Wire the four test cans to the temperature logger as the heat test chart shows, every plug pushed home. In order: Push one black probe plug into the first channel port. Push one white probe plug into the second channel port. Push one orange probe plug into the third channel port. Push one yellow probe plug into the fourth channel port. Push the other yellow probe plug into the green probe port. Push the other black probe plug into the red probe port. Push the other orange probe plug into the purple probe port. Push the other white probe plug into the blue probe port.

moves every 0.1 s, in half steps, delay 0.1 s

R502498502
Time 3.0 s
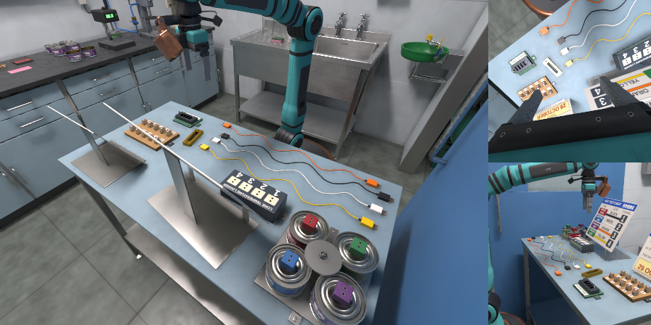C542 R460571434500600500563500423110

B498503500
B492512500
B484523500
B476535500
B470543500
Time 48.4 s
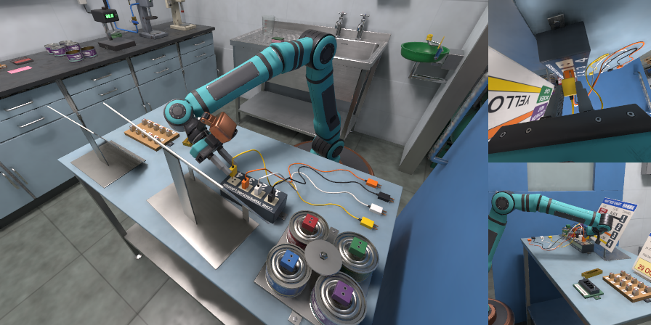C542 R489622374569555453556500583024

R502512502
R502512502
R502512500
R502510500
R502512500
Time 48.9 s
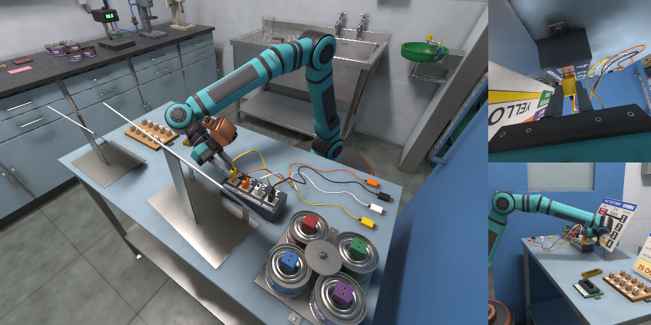C542 R489625374569555453556500583024

R502510500
R502512502
R502512500
R502514500
R502514500
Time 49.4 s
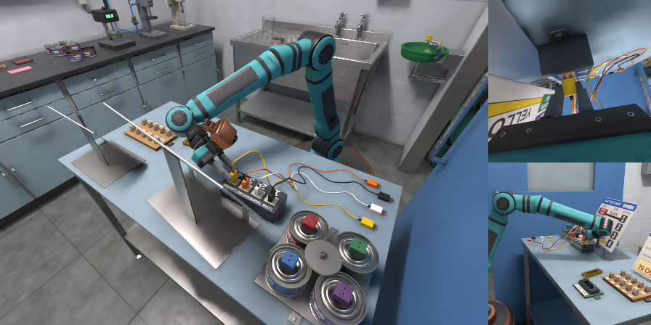C542 R489628374570554453556500583024

R502516500
R502520500
R502522500
R502520500
R502526500
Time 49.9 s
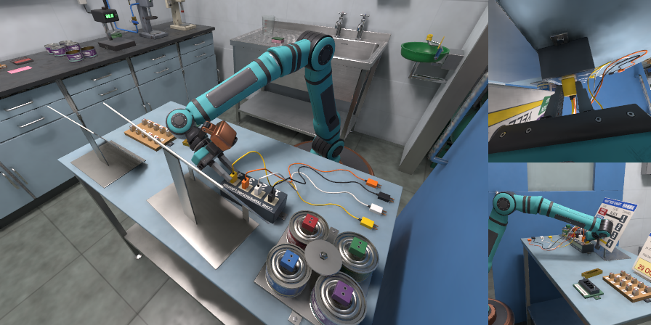C542 R489629374570553453556500583024

R502498500500500502500
hold
hold
hold
R502498500500500502500
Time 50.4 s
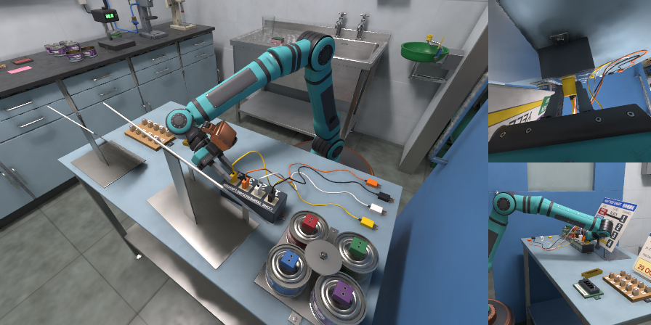C542 R489629374570554453556500583024

hold
R502500500500500502511
R502500500500500502500
hold
hold
R502490502
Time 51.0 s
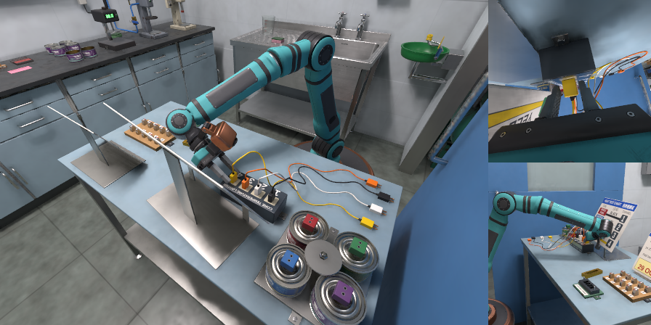C542 R489629374570554453556501583035

R498476504
R494452508
R488424511
R500402508
R540392494
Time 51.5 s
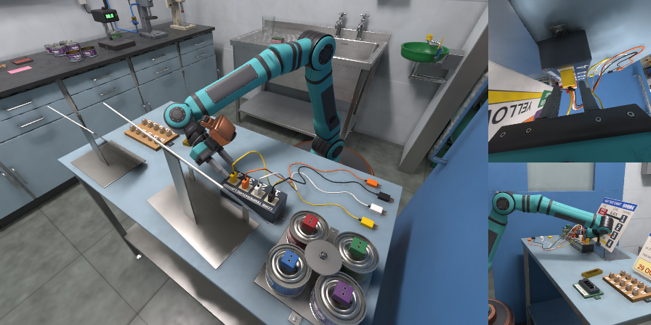C542 R488623375569554453556501583035

R585398478502500502500
R626418462
R646442455502500504500
R656462450
R658476450502500504500
